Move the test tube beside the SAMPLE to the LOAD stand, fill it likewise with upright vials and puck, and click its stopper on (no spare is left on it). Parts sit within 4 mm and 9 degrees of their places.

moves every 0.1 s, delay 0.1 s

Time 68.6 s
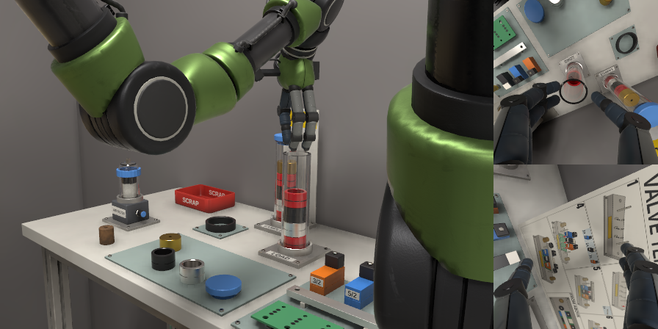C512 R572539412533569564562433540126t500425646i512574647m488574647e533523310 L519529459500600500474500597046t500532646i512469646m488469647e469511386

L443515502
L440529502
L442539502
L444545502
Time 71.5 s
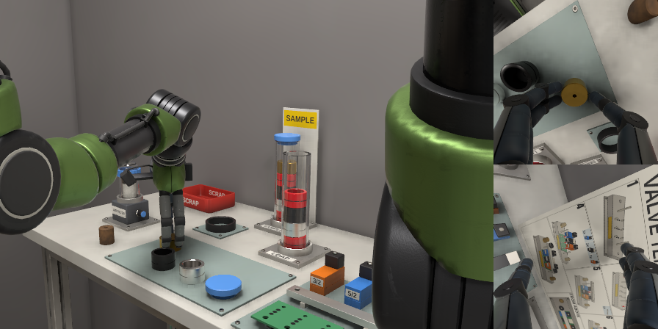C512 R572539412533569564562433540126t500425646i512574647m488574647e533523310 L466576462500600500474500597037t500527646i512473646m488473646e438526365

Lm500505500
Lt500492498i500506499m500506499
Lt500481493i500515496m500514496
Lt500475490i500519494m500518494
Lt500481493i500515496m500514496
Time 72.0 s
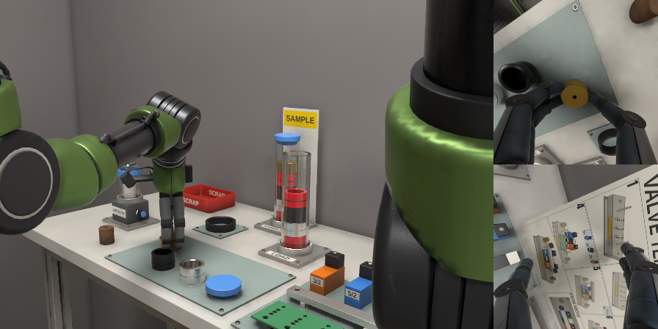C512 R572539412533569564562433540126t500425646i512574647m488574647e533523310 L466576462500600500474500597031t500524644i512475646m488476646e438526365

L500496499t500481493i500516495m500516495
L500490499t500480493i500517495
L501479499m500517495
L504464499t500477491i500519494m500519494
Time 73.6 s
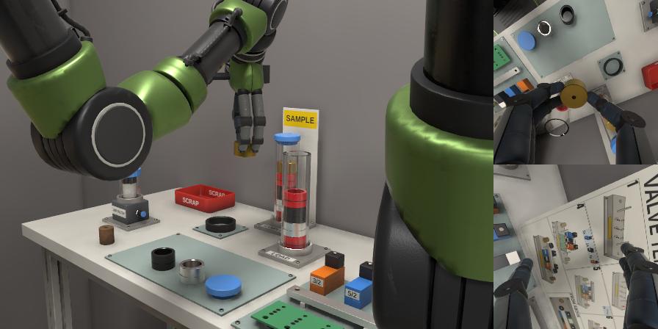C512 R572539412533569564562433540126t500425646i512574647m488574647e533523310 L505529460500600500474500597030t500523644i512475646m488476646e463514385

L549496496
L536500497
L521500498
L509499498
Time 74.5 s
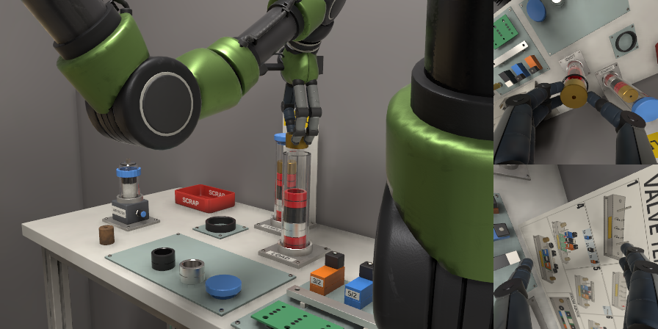C512 R572539412533569564562433540126t500425646i512574647m488574647e532523310 L523528459500600500474500597030t500523644i512475646m488476646e471509387

L500508500
L499509500t500481493i500517495m500517495
L499507499t500493498i500506499m500506499
L499505499t500501500i500499500m500499500
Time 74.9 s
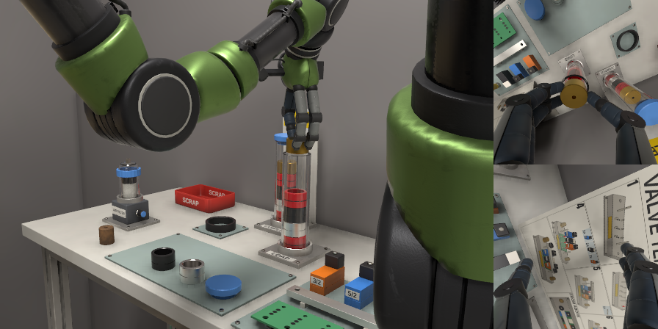C512 R572539412533569564562433540126t500425646i512574647m488574647e532523310 L523531459500600500474500597031t500523644i512475646m488475646e471509386

Lt500502500i500498500m500498500
Lt500503500i500497500m500497500
Lt500504500i500496500m500496500
Lt500512501i500489500m500489500
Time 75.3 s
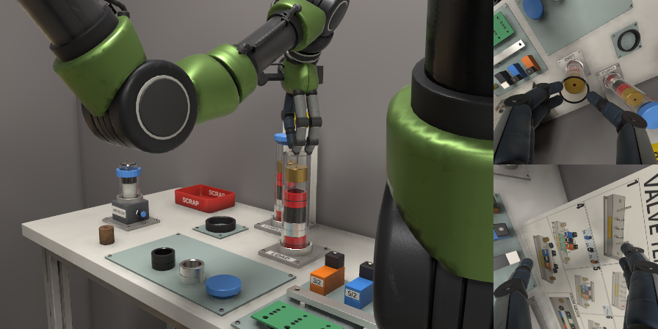C512 R572539412533569564562433540126t500425646i512574647m488574647e532523310 L523532459500600500474500597036t500526644i512472646m488473647e471509386

Lt500512501
Lm500492500
hold
L499498498t500502500
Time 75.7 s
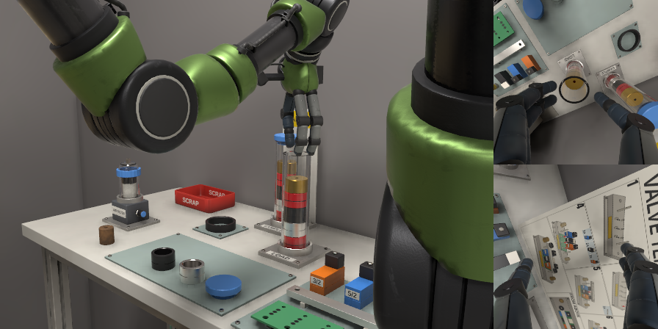C512 R572539412533569564562433540126t500425646i512574647m488574647e533523310 L523532459500600500474500597058t500538645i512463646m488463647e471509386

L498494497
L495490493
L487490482
L478495470
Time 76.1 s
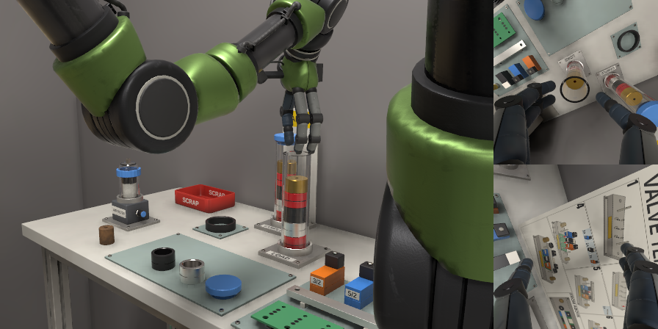C512 R572539412533569564562433540126t500425646i512574647m488574647e533523310 L522530458500600500474500597060t500539645i512462646m488462647e470510385

L471508460
L467522455
L467536455
L469544457
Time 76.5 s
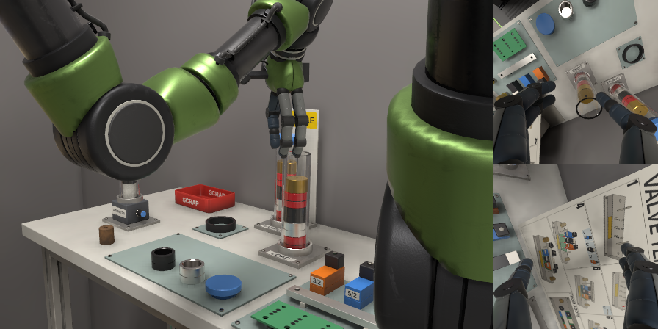C512 R572539412533569564562433540126t500425646i512574647m488574647e533523310 L513533445500600501474499597060t500539645i512462646m488462647e460519374

L471548459
L472550461
L472551461
L472551462
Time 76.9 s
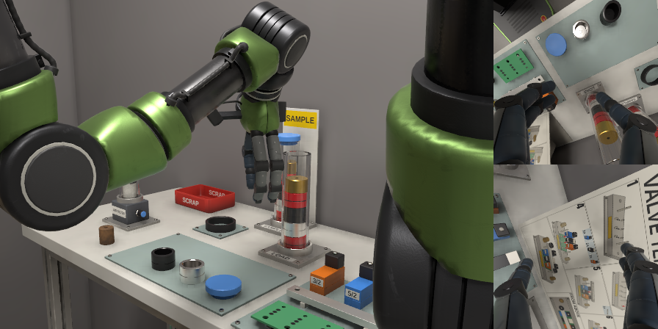C512 R572539412533569564562433540126t500425646i512574647m488574647e533523310 L503550432500600501474499597060t500539645i512462646m488462647e446526360

L474547464
L477542468
L482532476
L488522483
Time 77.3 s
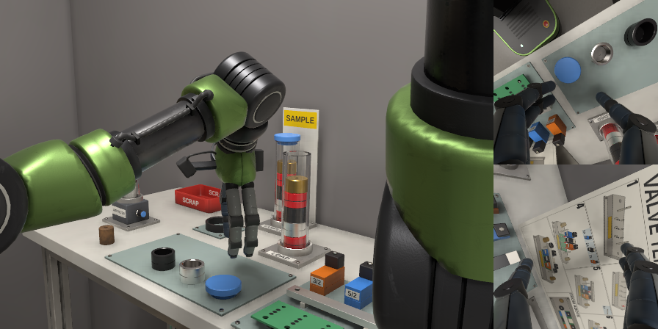C512 R572539412533569564562433540126t500425646i512574647m488574647e533523311 L495565420500600500474500597060t500539645i512462646m488462647e433528349

L493512491
hold
hold
hold
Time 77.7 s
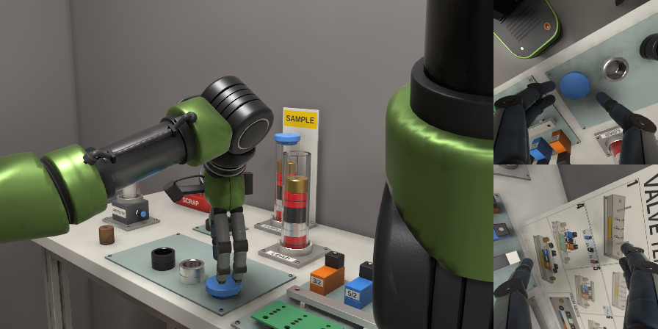C512 R572539412533569564562433540126t500425646i512574647m488574647e533523311 L493570417500600500474500597060t500539645i512462646m488462647e431528347

hold
L499502499
L499506499
L499512499
L499516499
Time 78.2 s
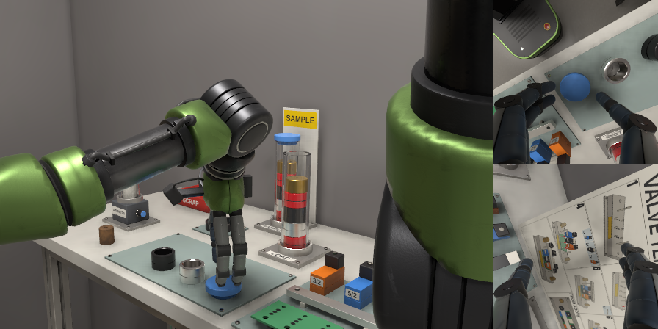C512 R572539412533569564562433540126t500425646i512574647m488574647e533523311 L493572417500600500474500597060t500539645i512462646m488462647e430528347

L500516499
L500513500t500496500i500504500m500504500
L500508500t500493500i500506500m500507500
L499505500t500492499m500506499
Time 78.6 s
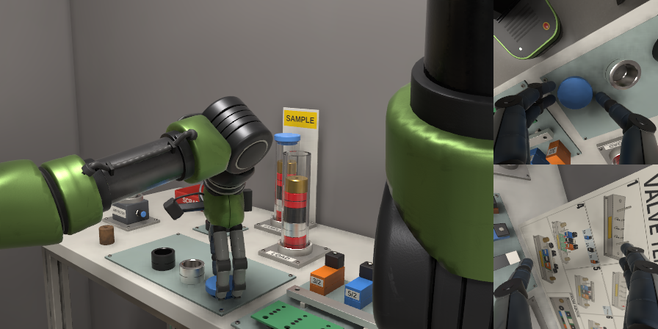C512 R572539412533569564562433540126t500425646i512574647m488574647e533523311 L493576417500600500474500597057t500538645i512464646m488463647e430528347

Lt500498500i500503500m500503500
Li500505500m500505500
Lt500490498i500508499m500508499
Lt500478494i500515497m500515497
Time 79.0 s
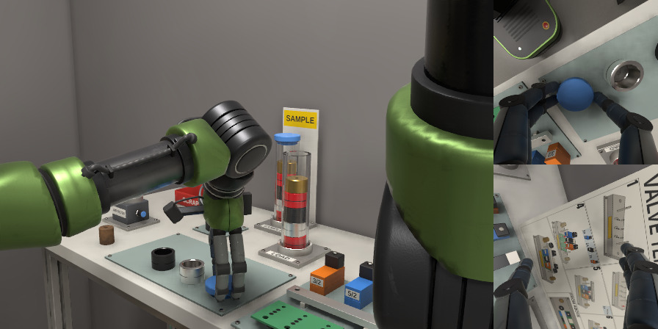C512 R572539412533569564562433540126t500425646i512574647m488574647e533523311 L492577417500600500474500597047t500534645i512469646m488469647e430528346

Lt500469489i500520494m500521494
Lt500471490i500521494
L500496499i500523493m500523493
L500491499
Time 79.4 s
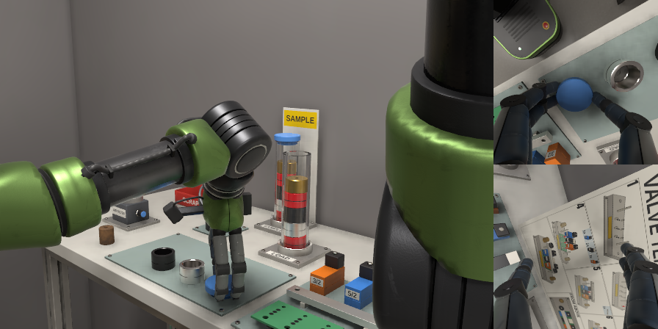C512 R572539412533569564562433540126t500425646i512574647m488574647e533523311 L492577417500600500474500597044t500530644i512469646m488469646e430528346

L501480500
L502468502
L506455507
L511448515
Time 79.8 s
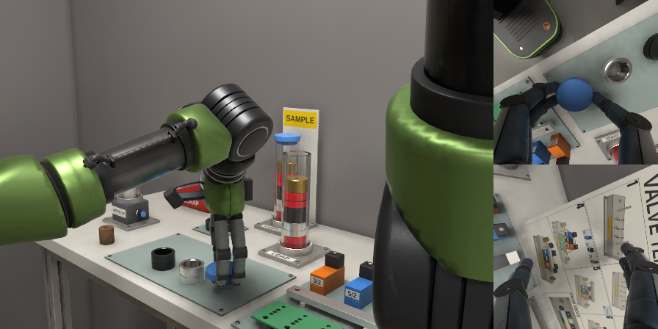C512 R572539412533569564562433540126t500425646i512574647m488574647e533523311 L493568418500600500474500597044t500530644i512469646m488469646e432528348

L517444523
L522444529
L524445532
L524446533
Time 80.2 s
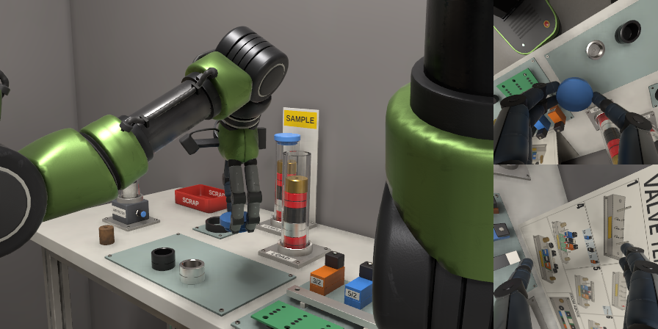C512 R572539412533569564562433540126t500425646i512574647m488574647e533523311 L500550427500600500474500597044t500530644i512469646m488469646e444526358

L524447534
L526448535
L529456539
L532466544
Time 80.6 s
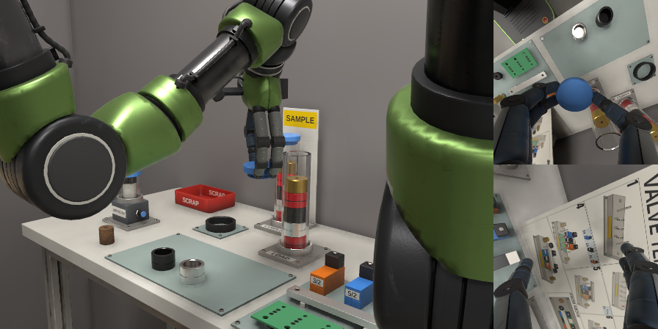C512 R572539412533569564562433540126t500425646i512574647m488574647e533523310 L507534438500600500474500597044t500530644i512469646m488469646e455522368

L533479546
L532491545
L527499537
L519502527
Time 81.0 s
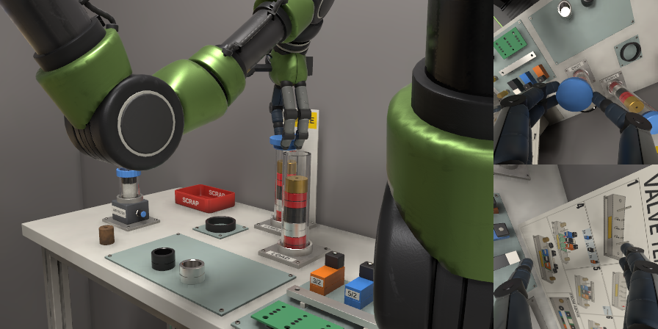C512 R572539412533569564562433540126t500425646i512574647m488574647e533523310 L520528455499600500474500597044t500530644i512469646m488469646e469511384

L511501516
L505500507
hold
hold
